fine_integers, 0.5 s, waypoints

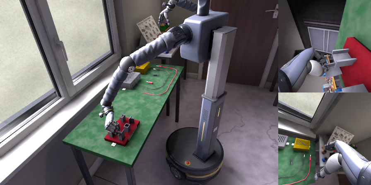R 556 -166 500, 0 0 -100, 100 0 0, 96, tips 15 -12 123, 21 106 124, 4 106 125, -13 107 122, -28 104 102. L 74 710 83, -74 -29 -60, 46 -88 -14, 0, tips 17 -38 124, 18 -52 126, 7 -45 62, -10 -43 56, -22 -42 51. Base. Camera -670 1060 892, 68 -49 -55, -62 -78 -8
55600,-16581,49994,-22208,-22212,4,9600,1494,-1204,12306,2111,10565,12424,395,10632,12532,-1255,10668,12163,-2815,10436,10223,7360,71030,8333,26315,7459,-13605,0,1713,-3814,12432,1778,-5241,12586,662,-4548,6232,-1026,-4261,5612,-2202,-4199,5092,0,0,0

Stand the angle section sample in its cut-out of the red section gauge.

55580,-16601,50001,-22208,-22214,-2,9600,1492,-1200,12307,2113,10562,12425,393,10631,12533,-1256,10665,12164,-2816,10434,10224,7380,71079,8199,26096,6353,-13416,0,1990,-4997,12033,1896,-4095,12144,665,-4550,6223,-1061,-4210,5609,-2163,-4200,5079,0,1,-2
